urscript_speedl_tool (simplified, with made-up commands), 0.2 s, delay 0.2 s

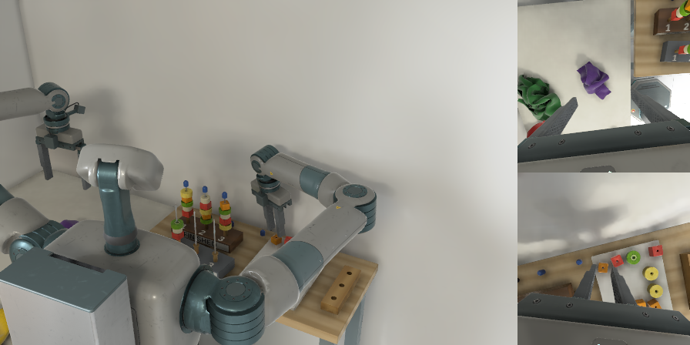R 61 1025 1481, 13 98 12, 64 0 -77, 35. L -556 861 1492, 0 100 0, 92 0 -40, 128. Base. Camera 1090, 0 49 87, 100 -1 0

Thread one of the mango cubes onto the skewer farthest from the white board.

right: speedl(in_tool([-0.002, 0.000, 0.000, 0.00, 0.00, -0.02]), a=5)
right: rq_move(185)
left: speedl(in_tool([0.000, 0.000, 0.000, 0.00, 0.00, 0.00]), a=5)
left: rq_move(0)
set_base([0.000, 0.000, 0.00])
